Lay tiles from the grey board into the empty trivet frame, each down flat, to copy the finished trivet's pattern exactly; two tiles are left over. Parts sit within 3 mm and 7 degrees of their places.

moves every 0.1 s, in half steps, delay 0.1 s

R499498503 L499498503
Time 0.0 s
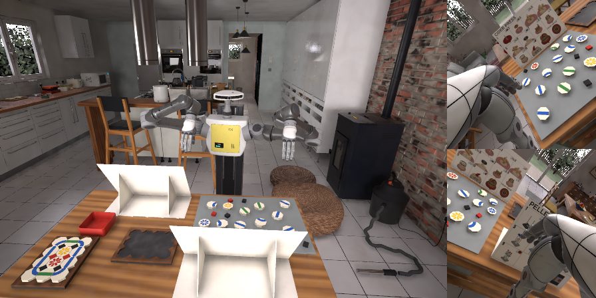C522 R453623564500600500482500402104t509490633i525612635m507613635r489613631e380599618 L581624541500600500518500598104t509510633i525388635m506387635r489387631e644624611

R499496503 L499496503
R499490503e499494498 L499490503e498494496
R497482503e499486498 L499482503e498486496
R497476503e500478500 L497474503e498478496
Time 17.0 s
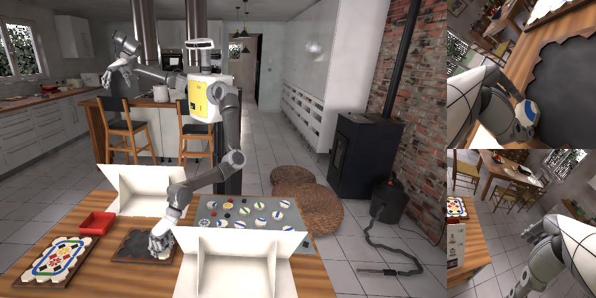C522 R355543582500600500420500439104t509490633i525612635m507613635r489613631e338519671 L439683431508599489570502571033t513484634i516418636m507452568r489454561e513624518

Lt500501500
Lt499503500i500497500
Lt499504500i500497500
hold
Lt500501500
Lt500499500i500498500m500501505r500502504
L502494504m500501506r500502505
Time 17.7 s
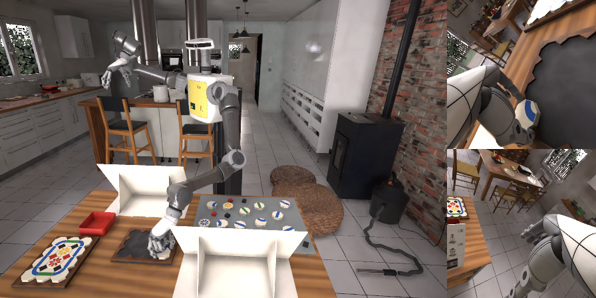C522 R355543582500600500420500439104t509490633i525612635m507613635r489613631e338519671 L439683431508599489570502571038t512487634i516414636m507452569r489454562e513624518

L502490505m500501505r500501505
L502478504t500499500m500500504r500501504
L502466505500502500500t500499500m500500505r500501504
L513464514500508500500r500501504
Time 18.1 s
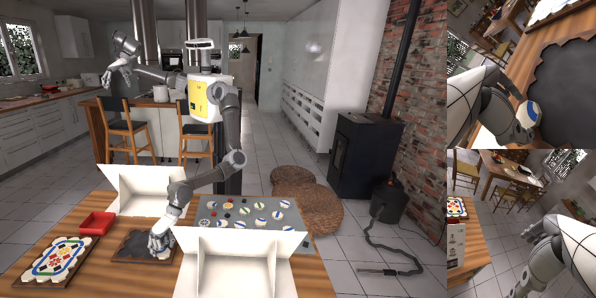C522 R355543582500600500420500439104t509490633i525612635m507613635r489613631e338519671 L440679431508599489571502571037t513486634i516413636m507453576r489456568e515624518

L525470526501516502500m500500503
L534478538503526501500m500500502r500500502
L543484544503532503500
L549490546503536503500
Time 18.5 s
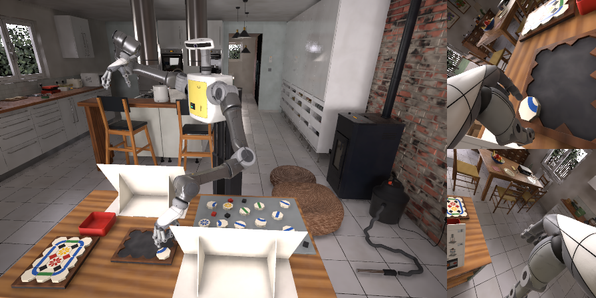C522 R355543582500600500420500439104t509490633i525612635m507613635r489613631e338519671 L446675438505599489582502558037t513486634i516413636m507453580r489457571e528620518

L551494547503538503500
L553496547505538502500
L554498544505536502500
L554498544505536502500
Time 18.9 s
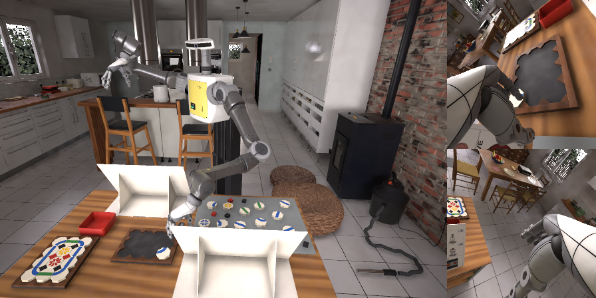C522 R355543582500600500420500439104t509490633i525612635m507613635r489613631e338519671 L457675448501599490594502534037t513486634i516413636m507453580r489457571e545612518

L554496544505538502500
L555496541504538500500
L557496541506538499500e536460497
L557498541506538499500e530466500
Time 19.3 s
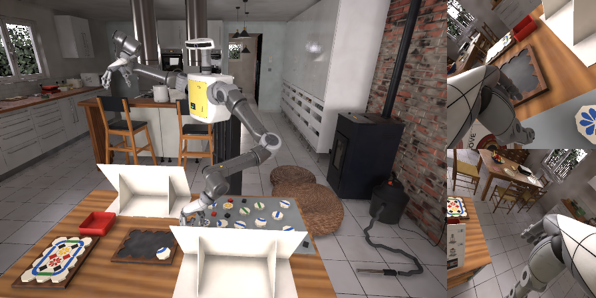C522 R355543582500600500420500439104t509490633i525612635m507613635r489613631e338519671 L469674456499600493600502506037t513486634i516413636m507453580r489457571e556602518

L557498541506536499500
L557498541504536500500
L556496539504538500500
L557498541506538499500
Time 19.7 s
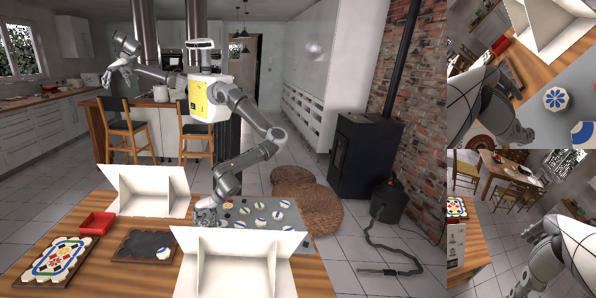C522 R355543582500600500420500439104t509490633i525612635m507613635r489613631e338519671 L481674465497600496598502479037t513486634i516413636m507453580r489457571e563596519

L556498539505536498500
L554502538505534498500
L548504536504532498500
L542508532504528498500
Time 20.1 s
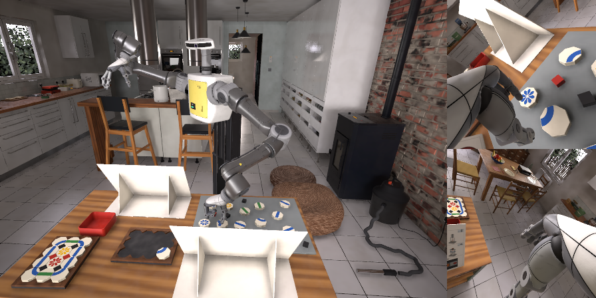C522 R355543582500600500420500439104t509490633i525612635m507613635r489613631e338519671 L492675472497600499590502455037t513486634i516413636m507453580r489457571e566593520

L536510528503524497500
L527514521503518497500
L517518514502512499500
L508512509
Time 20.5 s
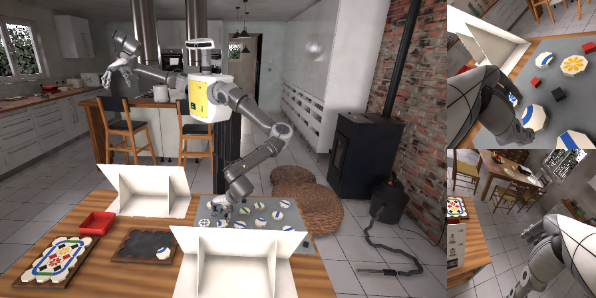C522 R355543582500600500420500439104t509490633i525612635m507613635r489613631e338519671 L498679477498600501583502444037t513486634i516413636m507453580r489457571e567593521

L502502505500502500500
hold
hold
L501510502
L503524501
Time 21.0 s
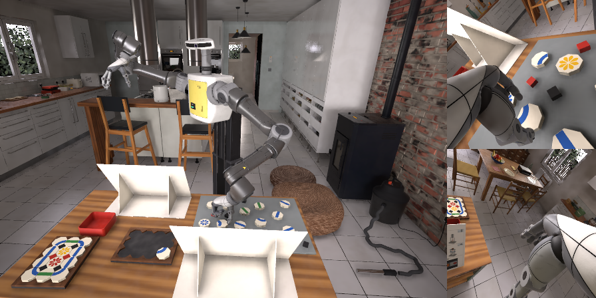C522 R355543582500600500420500439104t509490633i525612635m507613635r489613631e338519671 L498679477498600501582502443037t513486634i516413636m507453580r489457571e566594521

L501524502
L501516502
L501508502
hold
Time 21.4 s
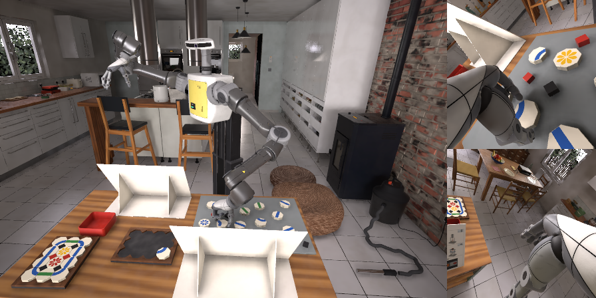C522 R355543582500600500420500439104t509490633i525612635m507613635r489613631e338519671 L499684477498600501582502443037t513486634i516413636m507453580r489457571e565597521

hold
Li500502500
Lt501497500i500505500
Lt501493500i500508499
Lt502491500
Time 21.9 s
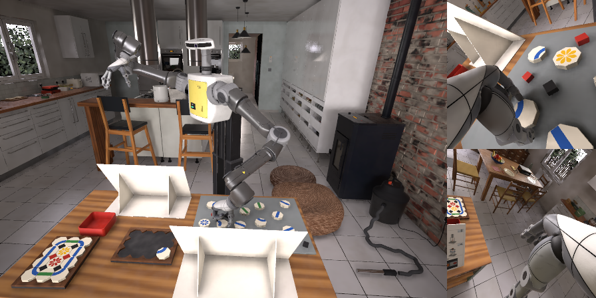C522 R355543582500600500420500439104t509490633i525612635m507613635r489613631e338519671 L499684477498600501582502443034t513484634i516416636m507453580r489457571e565597521

Lt500502500i500502500
L500498504t500498500i501506500m500500499r500500499
Lt500494499i501510499m500500496r500500497
Lt500492499i501508499
